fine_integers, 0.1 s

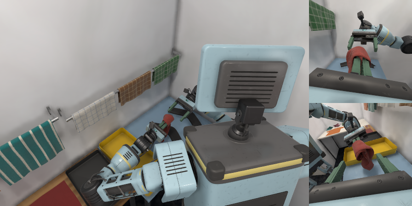R 464 86 248, -47 81 -35, 86 51 0, 90. L 425 150 241, 60 -80 -1, -78 -59 -22, 4. Base. Camera -265 391 1099, 70 -17 -70, -21 -98 2
46406,8618,24848,-9902,-17298,-6868,8952,42510,15008,24088,16273,-10488,18054,380,0,0,0

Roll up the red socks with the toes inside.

46415,8615,24525,-8634,-17925,-7790,8952,42460,14922,24393,16343,-10403,17942,387,0,0,3
